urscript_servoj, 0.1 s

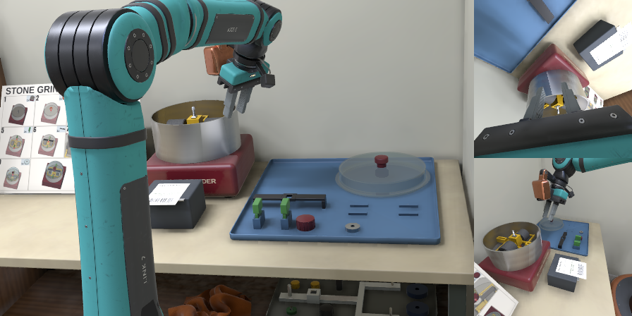R joints 33 3 96 26 72 -74, 669 -289 980, 36 25 -90, -57 82 0, 32. Camera -727 -94 1369, 93 -13 -34, -17 -98 -11
servoj([0.5791, 0.0588, 1.6807, 0.4460, 1.2529, -1.2984])
rq_move(180)

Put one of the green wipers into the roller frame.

servoj([0.6159, -0.0241, 1.7994, 0.3959, 1.1353, -1.0910])
